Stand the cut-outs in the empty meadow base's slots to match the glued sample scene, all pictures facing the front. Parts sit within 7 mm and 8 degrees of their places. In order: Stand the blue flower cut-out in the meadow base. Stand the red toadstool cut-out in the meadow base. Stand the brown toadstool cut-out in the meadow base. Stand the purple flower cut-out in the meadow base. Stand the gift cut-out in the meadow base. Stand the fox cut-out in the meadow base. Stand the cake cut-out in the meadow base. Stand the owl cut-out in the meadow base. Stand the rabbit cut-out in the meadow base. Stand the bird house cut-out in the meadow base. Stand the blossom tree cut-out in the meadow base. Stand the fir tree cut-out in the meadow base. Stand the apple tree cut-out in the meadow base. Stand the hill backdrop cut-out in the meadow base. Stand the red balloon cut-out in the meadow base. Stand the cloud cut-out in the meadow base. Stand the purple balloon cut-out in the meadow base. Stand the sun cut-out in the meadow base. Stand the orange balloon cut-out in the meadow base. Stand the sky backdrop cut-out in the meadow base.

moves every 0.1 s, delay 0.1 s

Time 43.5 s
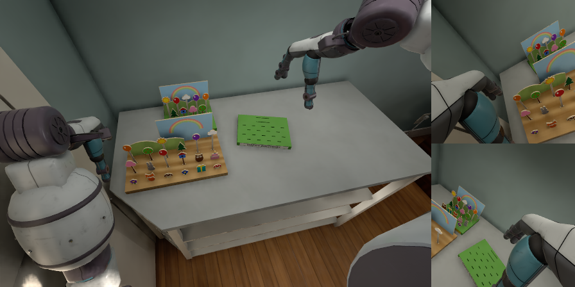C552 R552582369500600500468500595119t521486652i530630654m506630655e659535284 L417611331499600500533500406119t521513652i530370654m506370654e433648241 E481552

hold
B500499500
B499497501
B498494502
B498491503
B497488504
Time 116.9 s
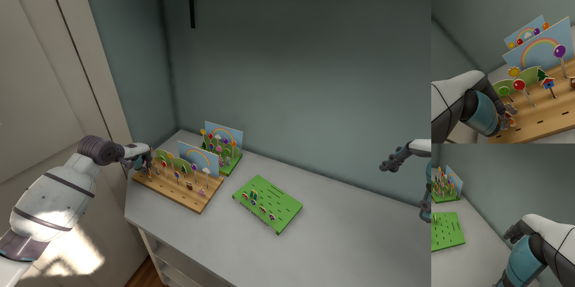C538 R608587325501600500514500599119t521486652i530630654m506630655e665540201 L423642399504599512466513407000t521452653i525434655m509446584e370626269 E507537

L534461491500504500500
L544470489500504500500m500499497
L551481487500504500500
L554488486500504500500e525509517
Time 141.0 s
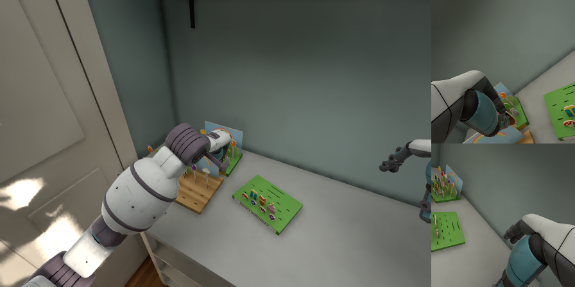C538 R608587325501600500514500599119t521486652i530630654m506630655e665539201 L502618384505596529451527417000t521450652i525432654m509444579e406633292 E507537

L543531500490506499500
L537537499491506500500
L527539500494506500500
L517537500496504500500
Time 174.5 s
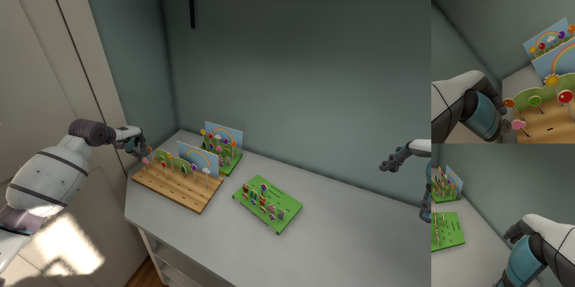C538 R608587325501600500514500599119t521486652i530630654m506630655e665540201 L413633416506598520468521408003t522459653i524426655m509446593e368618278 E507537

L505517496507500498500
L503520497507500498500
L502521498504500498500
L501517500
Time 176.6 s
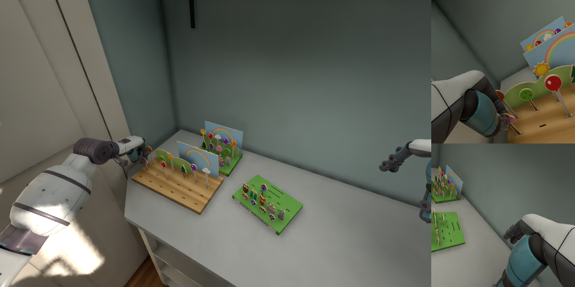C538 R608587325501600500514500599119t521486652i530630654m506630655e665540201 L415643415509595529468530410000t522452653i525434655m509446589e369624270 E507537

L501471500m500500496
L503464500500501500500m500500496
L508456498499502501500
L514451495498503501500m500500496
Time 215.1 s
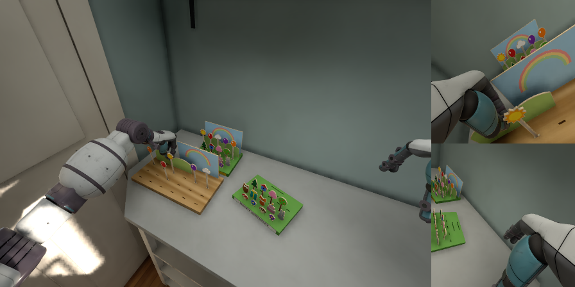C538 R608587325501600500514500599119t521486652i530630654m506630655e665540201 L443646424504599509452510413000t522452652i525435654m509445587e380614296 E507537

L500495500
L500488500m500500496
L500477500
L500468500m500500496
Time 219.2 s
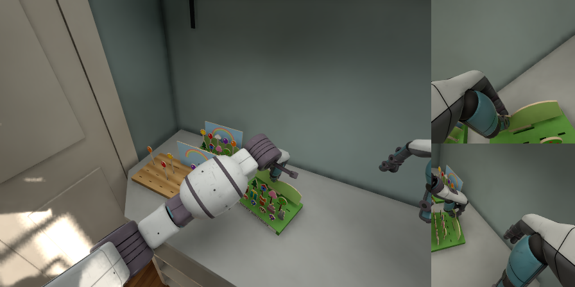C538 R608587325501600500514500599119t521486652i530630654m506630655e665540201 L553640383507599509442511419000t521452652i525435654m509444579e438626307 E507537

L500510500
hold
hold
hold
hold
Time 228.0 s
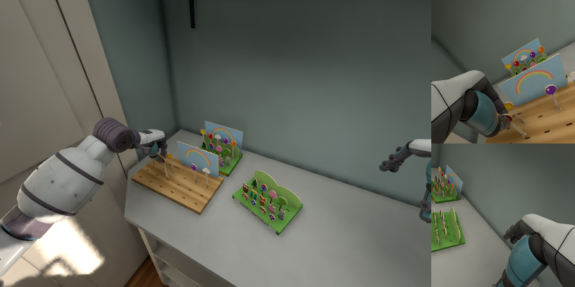C538 R608587325501600500514500599119t521486652i530630654m506630655e665540201 L441628400506599515466516407000t521451653i525434655m509446585e367616280 E507537

L520453497503503502500m500500496
L530455495504503502500
L540464493504503502500
L548472493505503503500m500498499
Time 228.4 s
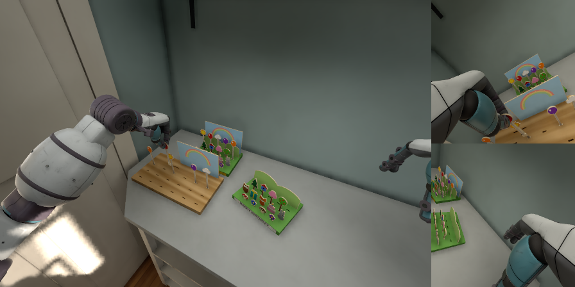C538 R608587325501600500514500599119t521486652i530630654m506630655e665539201 L448607399504598519462520410000t521451653i525433655m509446580e369611288 E507537

L552482492505503503500
L555489491505504502500
L556495491504504501500
L556501491503504501500
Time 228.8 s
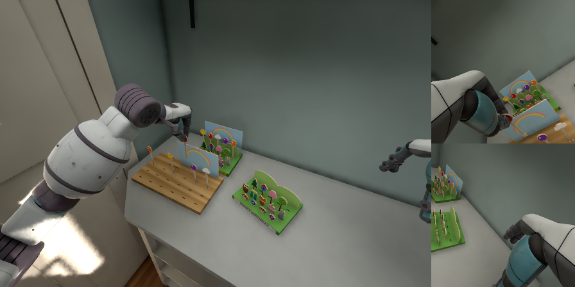C538 R608587325501600500514500599119t521486652i530630654m506630655e665539201 L469598395502596526457524413000t521451653i525433655m509444579e381612298 E507537

L556503492501504500500
L555506492499504500500
L555506493497504499500e538503518
L555507493496504499500e539501517
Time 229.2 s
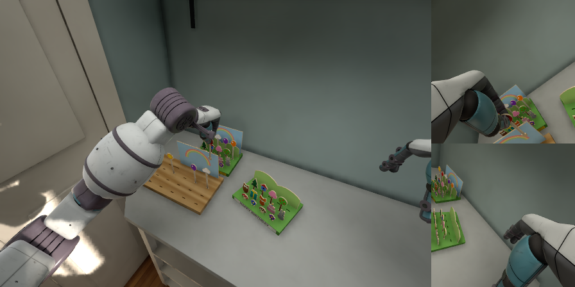C538 R608587325501600500514500599119t521486652i530630654m506630655e665539201 L493599392502596528452525416000t521451653i525433655m509444579e396615305 E507537

L555507493494504499500
L555507493493505499500
L555509493493505499500
L554512493494504499500
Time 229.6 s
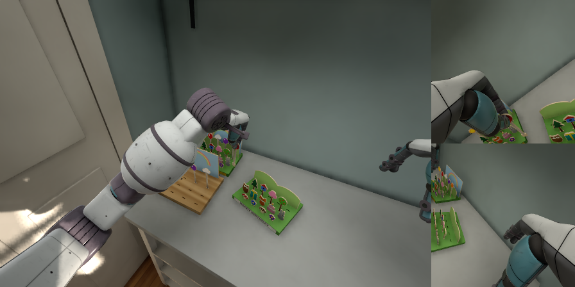C538 R608587325501600500514500599119t521486652i530630654m506630655e665539201 L513602389504598521448520417000t521451653i525433655m509444579e414616312 E507537

L550519494495504499500
L543527495496504499500
L531533495498504499500
L519534497499503499500
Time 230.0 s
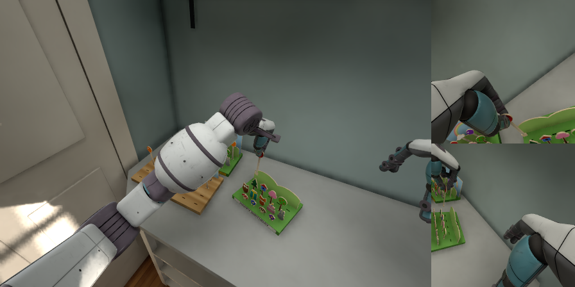C538 R608587325501600500514500599119t521486652i530630654m506630655e665539201 L537611386506599511442512419000t521451653i525433655m509444579e430617314 E507537

L509530499500502499500
L503523500
L500514499
L500506499
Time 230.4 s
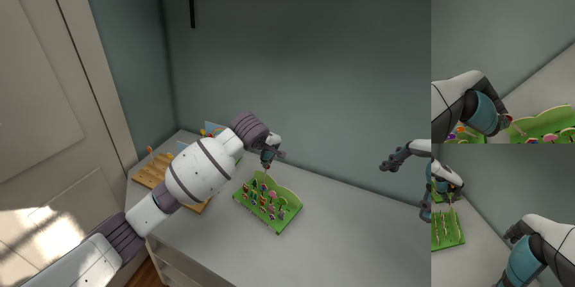C538 R608587325501600500514500599119t521486652i530630654m506630655e665540200 L543623385507599510440512421000t521451653i525433655m509444579e432622310 E507537

L500502500
hold
hold
L499507500e497500500
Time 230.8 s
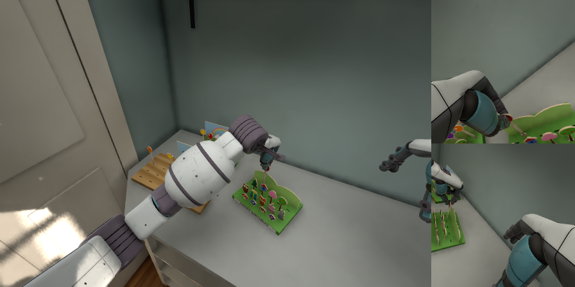C538 R608587325501600500514500599119t521486652i530630654m506630655e665540201 L542625385507599510440512421000t521451653i525433655m509444579e432623310 E507537

L499513500499500501500
L499517500
L500514500
L500509500
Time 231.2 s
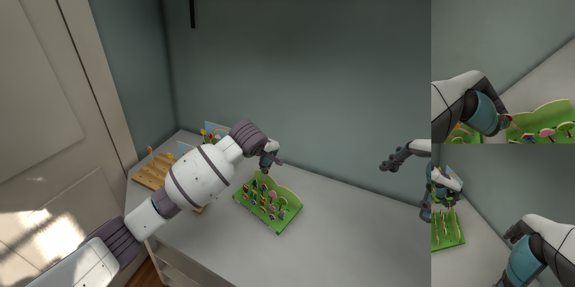C538 R608587325501600500514500599119t521486652i530630654m506630655e665540200 L542630385506599509440511421000t521451653i525433655m509444579e431623309 E507537

L500503500
hold
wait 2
L500500501
L501501501
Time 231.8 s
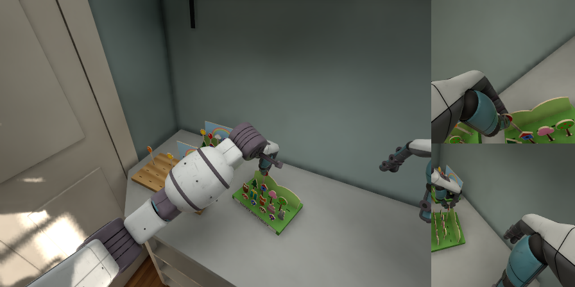C538 R608587325501600500514500599119t521486652i530630654m506630655e665540201 L542631385506599509440511421000t521451653i525433655m509444579e431624308 E507537

L501502501
L501503501
L500504500
L500505500500500499500
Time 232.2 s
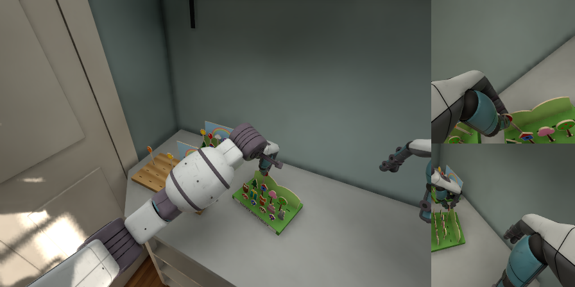C538 R608587325501600500514500599119t521486652i530630654m506630655e665540201 L543632385506599509440511421000t521451653i525433655m509444579e431624308 E507537

L499506500
L499506500
L500505500
L500504500
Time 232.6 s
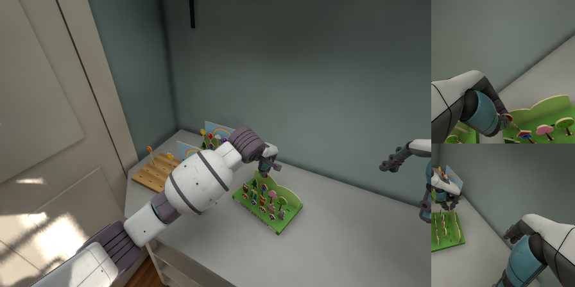C538 R608587325501600500514500599119t521486652i530630654m506630655e665540201 L542635385507599509440511421000t521451653i525433655m509444579e431625307 E507537

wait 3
Lt502493498i501507498
Lt500498500i500502500
Lt500501500i500499500
hold
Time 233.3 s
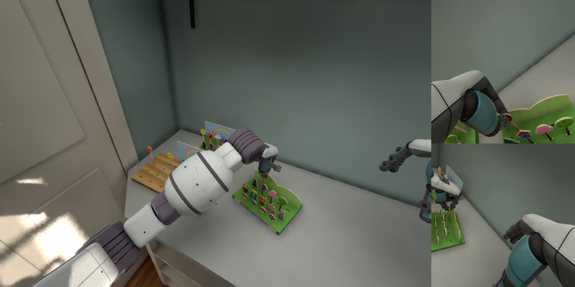C538 R608587325501600500514500599119t521486652i530630654m506630655e665540201 L542635385507599509440512421000t521451653i525432655m509444579e430626306 E507537

Lt500501499i500500499
Lt500501500i500499500
Lt500504500i499496500
Lt500506500i499493499m500501505
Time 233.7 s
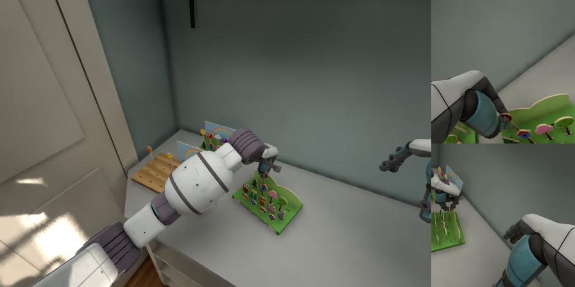C538 R608587325501600500514500599119t521486652i530630654m506630655e665540200 L542635385507599509440511421000t521453653i525431655m509444579e430626306 E507537

Li499495500m500503506
Lt501503500m500503507
Lm500500507
Lm500499506
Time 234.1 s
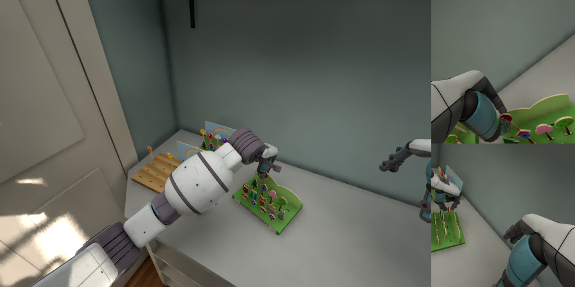C538 R608587325501600500514500599119t521486652i530630654m506630655e665540201 L542635385507599509440511421002t521459653i524425655m509447586e430626306 E507537

hold
Lm499500503
L500498500m499500502
L500492500
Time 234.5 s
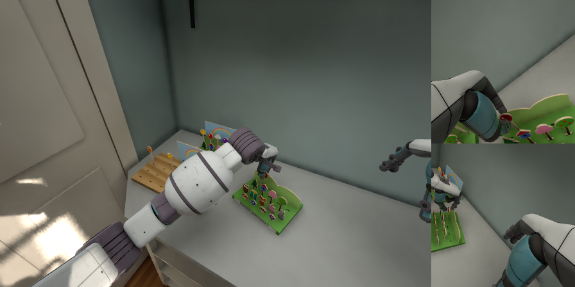C538 R608587325501600500514500599119t521486652i530630654m506630655e665540201 L542635385507599509440511421003t522459653i524425655m509446592e430626306 E507537

L498485500500499500500
L491480501500498500500
L480480501500497500500
L464484501501495500500
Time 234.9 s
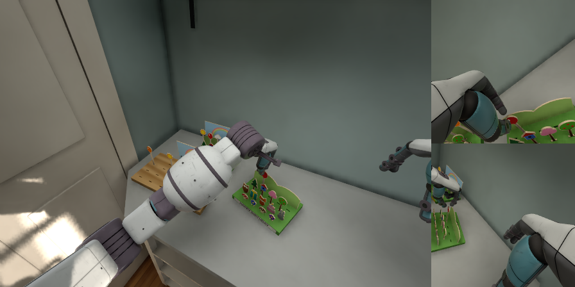C538 R608587325500600500514500599119t521486652i530630654m506630655e665540200 L540629385507599510442512420003t522459653i524425655m508446592e430624308 E507537

L452488502501493499500
L446490503501492499500e461500490
L445489503501492500500e460498490
L445489502501492500500e461497489
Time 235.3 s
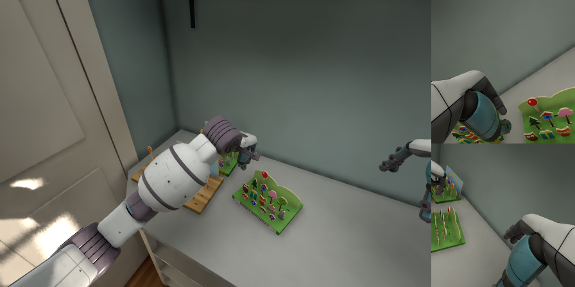C538 R608587325500600500514500599119t521486652i530630654m506630655e665540201 L520623387507599512450514414003t522459653i524425655m508446592e418625305 E507537

L445490502500491500500
L445489503500492500500
L448492503500492500500
L454498503501493500500
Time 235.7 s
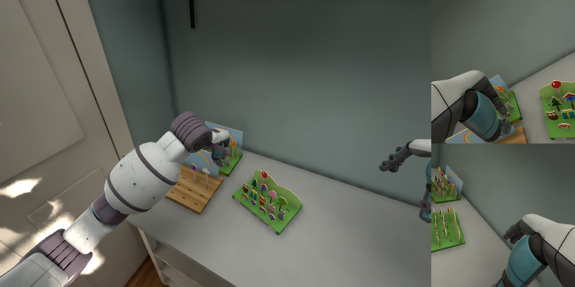C538 R608587325500600500514500599119t521486652i530630654m506630655e665540200 L497619388506599514461515409003t522459653i524425655m508446592e401623300 E507537

L464506502501494500500
L478514501
L490516500500498501500
L497510500
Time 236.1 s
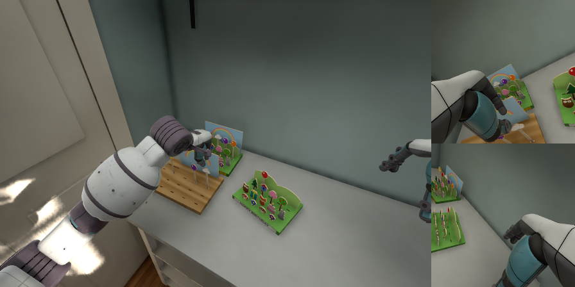C538 R608587325500600500514500599119t521486652i530630654m506630655e665540201 L484622388506599515467516407003t522459653i524425655m508446592e391624293 E507537

hold
hold
L502505499
L504511498
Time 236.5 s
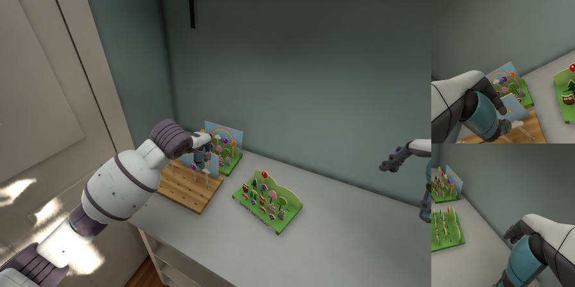C538 R608587325500600500514500599119t521486652i530630654m506630655e665540201 L483623388505599516468516407003t522459653i524425655m508446592e391625292 E507537

L505517498500499499500
L504519499
L502518499500500500500
L501513499
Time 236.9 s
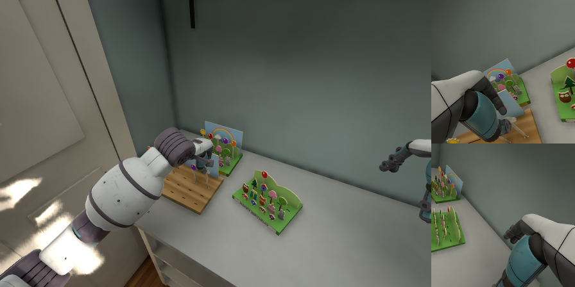C538 R608587325501600500514500599119t521486652i530630654m506630655e665540201 L485630388506599516469517407003t522459653i524425655m508446592e392627289 E507537

L500506500
L500502500
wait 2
Lt500498500i501504500
Lt500496500i501506500
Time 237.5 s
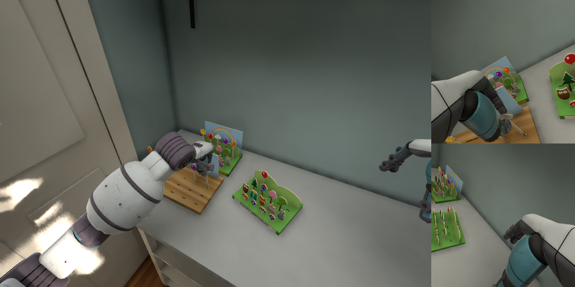C538 R608587325501600500514500599119t521486652i530630654m506630655e665540201 L485633388505599516468517407003t522459653i524425655m508446592e392628288 E507537

hold
Lt499496500i500506500
Lt499497500i500505500
Lt500497500
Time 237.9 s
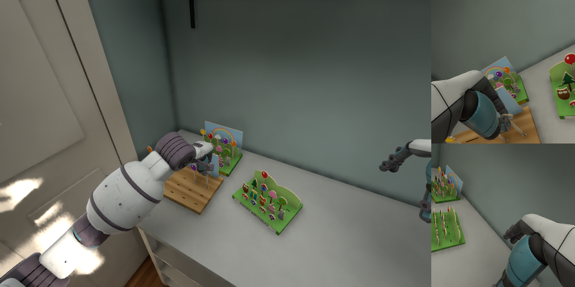C538 R608587325501600500514500599119t521486652i530630654m506630655e665540201 L485633388505599516468517407000t522455653i525431656m508446592e392628288 E507537

Lt500496500i500502499
Lt500499500i501505499
Lt501494498i502509497m500500498
Lt501490496i502512496m501500496
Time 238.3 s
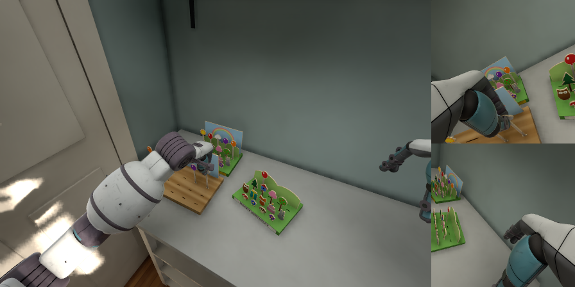C538 R608587325501600500514500599119t521486652i530630654m506630655e665540201 L485633388505599516468517407000t521454654i525434655m508446592e392628288 E507537

L500496500t501488496i502514495
L500488500m500500496
L502478500m500500496e500491511
L506472499500501500500m500500496
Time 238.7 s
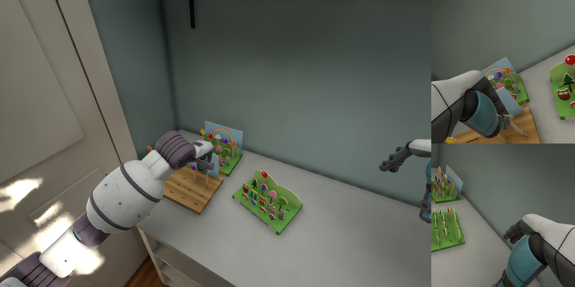C538 R608587325501600500514500599119t521486652i530630654m506630655e665540200 L485631388505599516468517407000t521453653i525435655m509446588e392628289 E507537

L517471497500503500500m500500496
L532473495499505500500
L544477494499506501500m500500496
L549479493499506501500
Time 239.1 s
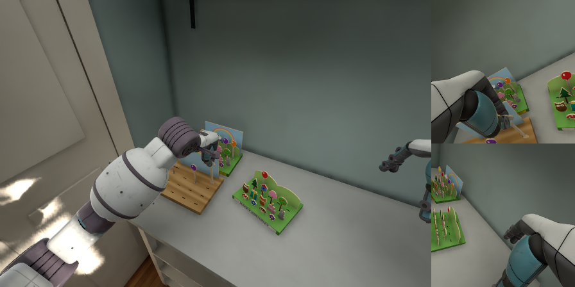C538 R608587325501600500514500599119t521486652i530630654m506630655e666539201 L493620386506599515465517408000t521453653i525435655m509446583e397624296 E507537

L551481492499506501500
L551481492499507500500t502489496m500499498
L551482492500507500500
L551483492500507500500e538489521
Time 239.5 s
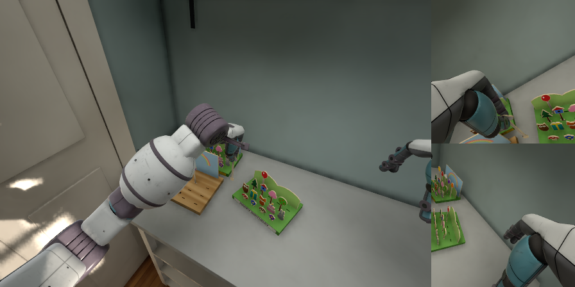C538 R608587325501600500514500599119t521486652i530630654m506630655e665539201 L513611383506599513456515411000t521453653i525435655m509446580e413622306 E507537

L552487492499506500500e538489518
L553493492499506500500
L550505492499506500500
L543520493500506500500e519497505
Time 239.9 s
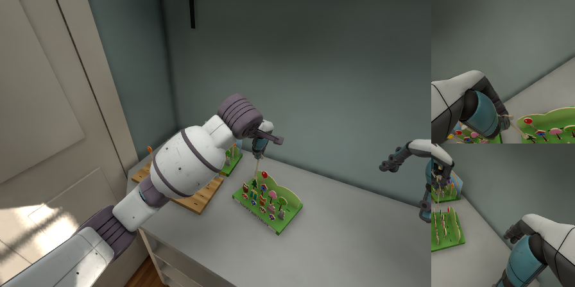C538 R608587325501600500514500599119t521486652i530630654m506630655e665539201 L535606380507599512448513416000t521453653i525435655m509445579e429618314 E507537

L531530495500506500500e501496504
L516532498500505500500e494501499
L506529499500503499500e494508493
L501523499
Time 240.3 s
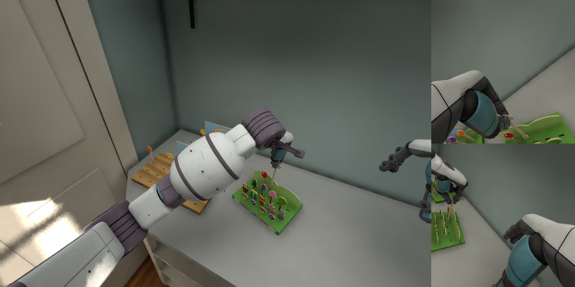C538 R608587325501600500514500599119t521486652i530630654m506630655e665539201 L549616377506599511441512420000t521453653i525435655m509445579e434617315 E507537

L500515499500501499500
hold
hold
hold
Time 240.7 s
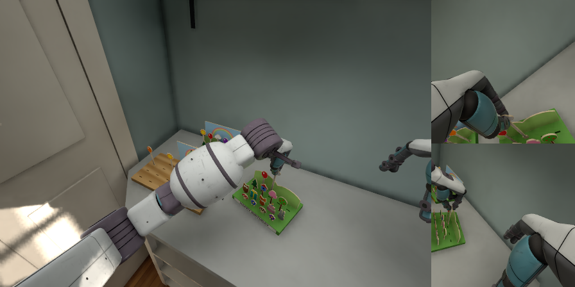C538 R608587325501600500514500599119t521486652i530630654m506630655e665540201 L550623377507599510440513421000t521453653i525435655m509445579e432619313 E507537

hold
L500507501500499500500
L500514502
L500517501
L500514501
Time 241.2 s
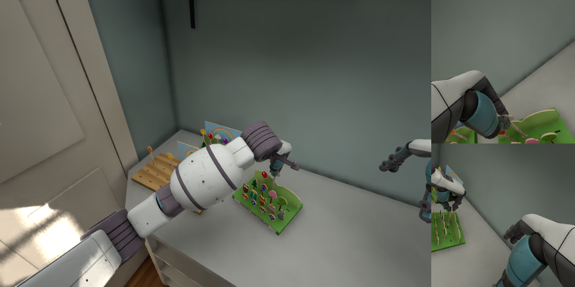C538 R608587325501600500514500599119t521486652i530630654m506630655e665540201 L550625377507599510441513421000t521453653i525435655m509445579e432621312 E507537

L500508500
L500503500
hold
hold
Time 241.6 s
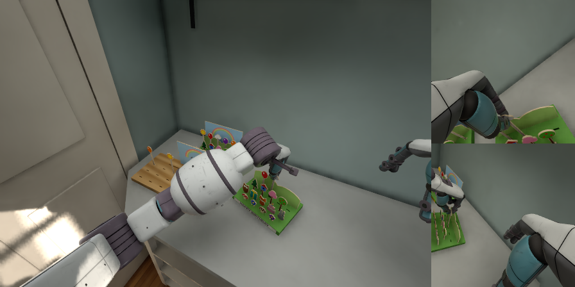C538 R608587325501600500514500599119t521486652i530630654m506630655e665540201 L550629378507599511441513421000t521453653i525435655m509445579e432622310 E507537

hold
L500501500
L500502500
L500503500
L500503501
L501504501
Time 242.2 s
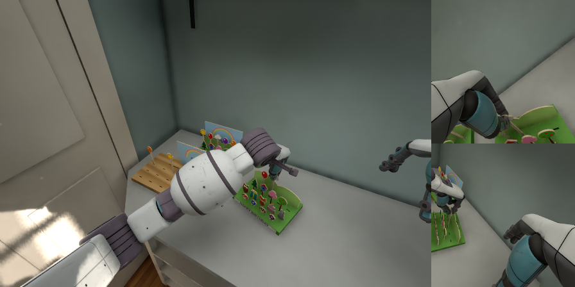C538 R608587325501600500514500599119t521486652i530630654m506630655e665540201 L550630378507599510441513421000t521453653i525435655m509445579e432622310 E507537

L501505500500499501500
L501506500
L501506500
L500505500
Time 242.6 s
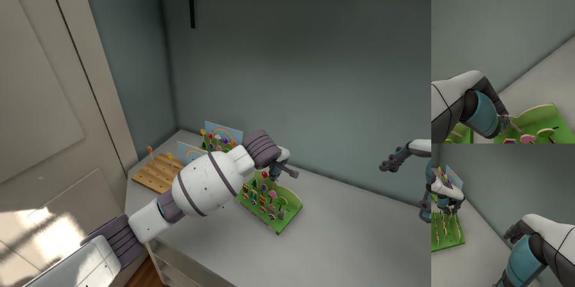C538 R608587325501600500514500599119t521486652i530630654m506630655e665540201 L550632378506599510441512420000t521453653i525435655m509445579e432623310 E507537

L500503500
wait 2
Lt501494498i501507498
Lt500499500i500501500
Lt500501500i500499500
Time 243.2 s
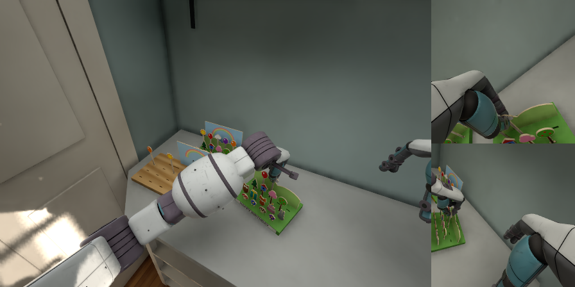C538 R608587325501600500514500599119t521486652i530630654m506630655e665540201 L550633378506599511441512420000t521453652i525435655m509445579e432623309 E507537

hold
Lt500501500i500499500
Li499496501
Lt500503499i498489501
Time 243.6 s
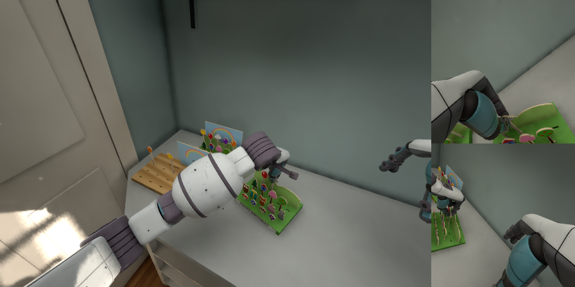C538 R608587325501600500514500599119t521486652i530630654m506630655e665540201 L550633378506599511441512420000t521456653i525436655m509445579e432623309 E507537

Lt501505499i498482500m500501506
Lt501506500m500502509
Lt500503501i499494499m500502509
Lt500500501i500502499m500499505
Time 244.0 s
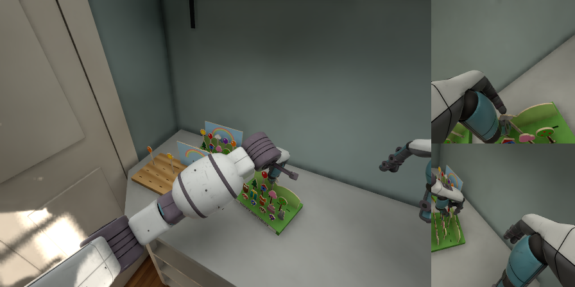C538 R608587325501600500514500599119t521486652i530630654m506630655e665540201 L550634378506599511441512420007t521461652i523421655m509447586e432623309 E507537

Lt500498501m500498504
Lt500497500m500500503
Lt500498500m500500503
Li500501500
hold
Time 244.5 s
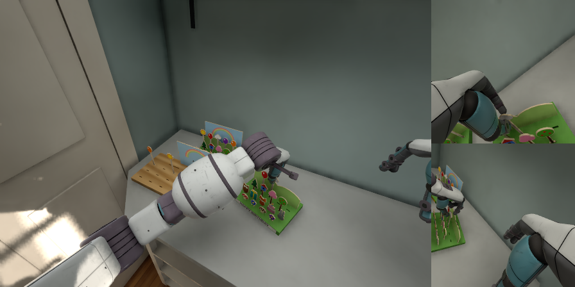C538 R608587325501600500514500599119t521486652i530630654m506630655e665540201 L550634378506599511441512420004t521459653i524425655m509446591e432623309 E507537

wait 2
L500497500
L500491500
L497484500
L490481502500499500500
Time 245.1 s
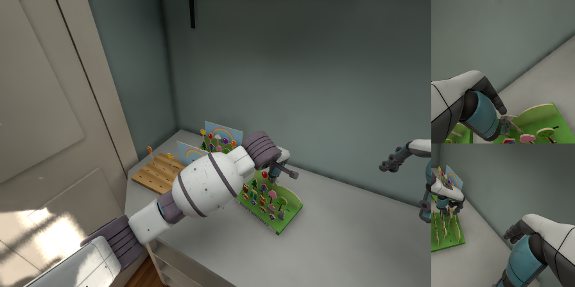C538 R608587325501600500514500599119t521486652i530630654m506630655e665540201 L550633378506599511441512420003t521459653i524425655m509446592e432623310 E507537

L477482505500498500500
L463488509500496500500e473495501
L452493512499495500500e464496497
L446495513499494500500e462497494
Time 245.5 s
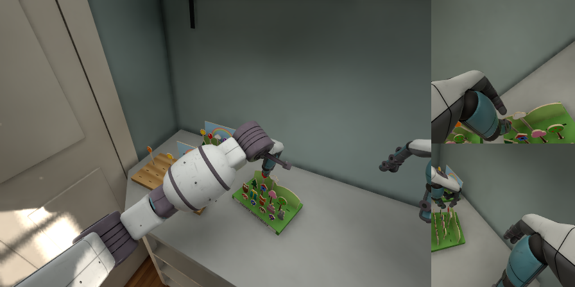C538 R608587325500600500514500599119t521486652i530630654m506630655e665540201 L541625380506599511444513418003t521459653i524425655m509446592e426621311 E507537

L446494513500494500500e461497492
L446495512500494500500e462496492
L446494513500494500500
L446494513500494500500
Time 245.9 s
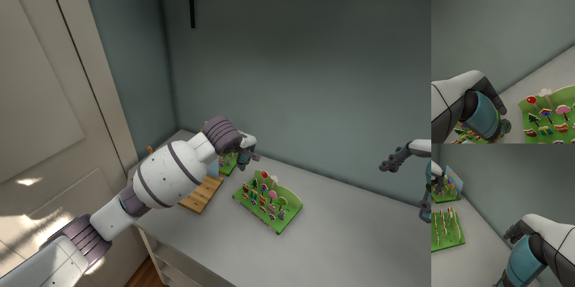C538 R608587325500600500514500599119t521486652i530630654m506630655e665540200 L519623385506599511451513414003t521459653i524425655m509446592e410619308 E507537

L446494513500494501500
L446494512499494501500
L447494512499494500500
L447495513500494500500e466489488
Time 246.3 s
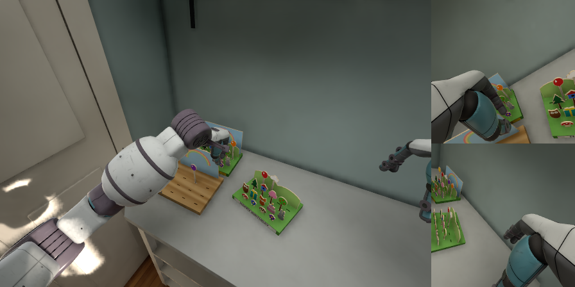C538 R608587325500600500514500599119t521486652i530630654m506630655e665540200 L496620390505599512458513410003t521459653i524425655m509446592e395617303 E507537

L451499512500495500500
L457504510500495500500
L469512507500496500500
L482516505
